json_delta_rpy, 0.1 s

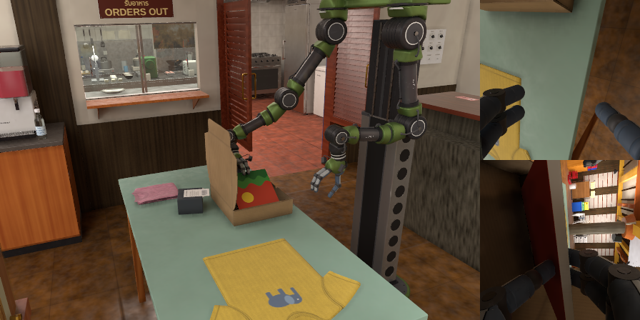R 584 -139 136, 4 98 -22, 1 22 98, 4, tips 0 -12 144, 12 9 146, -12 9 147. L 390 188 144, 50 0 -87, -87 0 -50, 73, tips 0 46 145, 12 -44 147, -12 -44 147. Base. Camera 1280 1350 805, -39 -86 -34, -91 42 -2

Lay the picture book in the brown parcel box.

{"right": {"position": {"x": -0.5, "y": 0.3, "z": -5.2}, "rotation": {"roll": -1.8, "pitch": 0.1, "yaw": 0.0}, "grip": 0.00}}
